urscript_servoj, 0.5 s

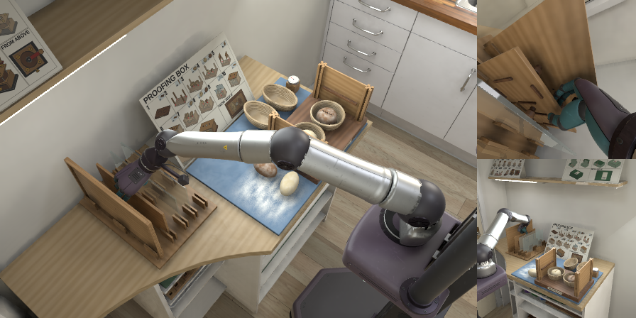R joints -28 70 -8 41 -127 -39 71, 738 402 157, 50 3 -87, -6 100 0, 22, tips 15 28 124, 24 65 125, 6 65 125, -10 40 66, -22 39 59. Torso joints 812. Base. Camera 37 675 1283, 39 -42 -82, -74 -67 -1
servoj([-0.4911, 1.2167, -0.1397, 0.7200, -2.2182, -0.6757, 1.2324])
rq_move(197)
set_thumb([0.015, 0.028, 0.124])
set_index([0.024, 0.065, 0.125])
set_middle([0.006, 0.065, 0.125])
set_ring([-0.010, 0.040, 0.066])
set_little([-0.022, 0.039, 0.059])
set_torso([0.812])
set_base([0.000, 0.000, 0.0000])

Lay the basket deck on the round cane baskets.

rq_move(234)
set_thumb([0.015, 0.036, 0.124])
set_index([0.024, 0.058, 0.125])
set_middle([0.006, 0.057, 0.125])
set_little([-0.021, 0.039, 0.060])
